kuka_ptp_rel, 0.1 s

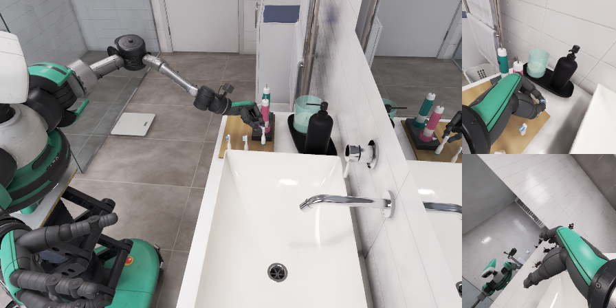R joints 44 22 19 136 7 -78 86, 502 -379 453, 96 26 1, 25 -94 22, 96, tips 15 -12 123, 21 106 124, 4 106 125, -13 107 122, -28 104 102. L joints 107 60 -109 97 -146 50 -39, 685 305 112, 64 -38 -67, -52 -86 0, 0, tips 14 -36 124, 17 -53 126, 6 -44 66, -10 -40 58, -21 -39 53. Torso joints 222. Base. Camera 690 -557 791, -10 72 -68, 99 10 -4

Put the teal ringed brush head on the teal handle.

L: PTP_REL {A1 1.75, A2 1.34, A3 0.81, A4 1.01, A5 2.60, A6 2.48, A7 -2.22}
L: GRIP(0.5)
L: SET_index({index_x 0.5, index_y -0.3, index_z 1.0})
L: SET_middle({middle_x 0.0, middle_y 0.0, middle_z -1.4})
